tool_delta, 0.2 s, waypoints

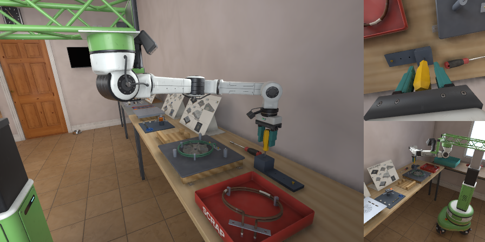R 359 338 735, 0 100 0, -40 0 92, 48. Base. Camera 479, -2 29 96, 100 5 0

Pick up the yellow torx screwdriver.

R500500501 B500500500
